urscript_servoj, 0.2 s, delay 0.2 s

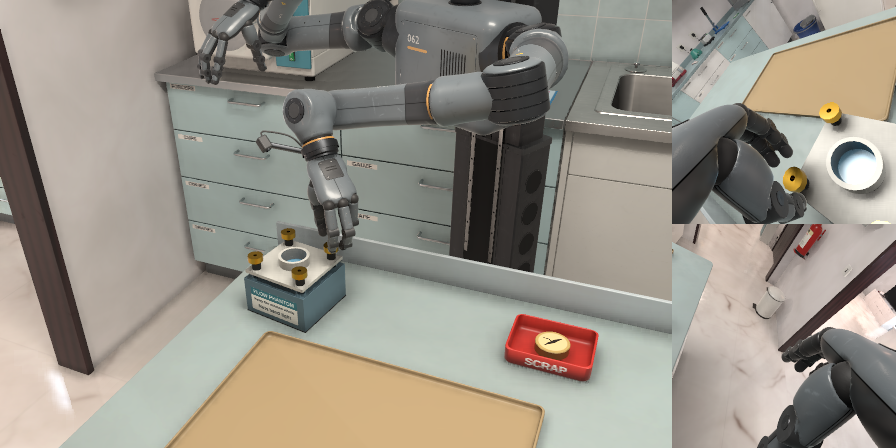R joints 38 71 -5 139 71 -103 58, 477 -225 1188, 1 0 -100, 100 0 1, 96, tips 17 -13 122, 29 106 123, 6 107 125, -18 107 121. L joints 84 53 -86 113 74 -109 153, 545 159 990, 0 0 -100, -22 -98 0, 40, tips 17 -19 123, 26 -76 125, 6 -76 124, -13 -40 67. Torso joints 669. Base. Camera 1141 962 1570, -53 -70 -49, -78 62 -3
servoj([0.6666, 1.2441, -0.0888, 2.4262, 1.2378, -1.8016, 1.0151]) # right
rq_move(0) # right
set_thumb([0.017, -0.013, 0.122]) # right
set_index([0.029, 0.106, 0.123]) # right
set_middle([0.006, 0.107, 0.125]) # right
set_ring([-0.018, 0.107, 0.121]) # right
servoj([1.4705, 0.9320, -1.4997, 1.9737, 1.2860, -1.9025, 2.6656]) # left
rq_move(148) # left
set_thumb([0.017, -0.019, 0.123]) # left
set_index([0.026, -0.076, 0.125]) # left
set_middle([0.006, -0.076, 0.124]) # left
set_ring([-0.013, -0.040, 0.067]) # left
set_torso([0.669])
set_base([0.000, 0.000, 0.0000])

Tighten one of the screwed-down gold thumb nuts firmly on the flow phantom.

servoj([0.6734, 1.2444, -0.0882, 2.4255, 1.2429, -1.8059, 1.0167]) # right
servoj([1.5033, 0.9327, -1.5682, 1.9785, 1.2921, -1.8394, 2.6716]) # left
rq_move(186) # left
set_thumb([0.017, -0.024, 0.123]) # left
set_index([0.026, -0.069, 0.125]) # left
set_middle([0.006, -0.070, 0.125]) # left
set_ring([-0.013, -0.040, 0.066]) # left
set_torso([0.667])
set_base([0.000, 0.000, 0.0004])
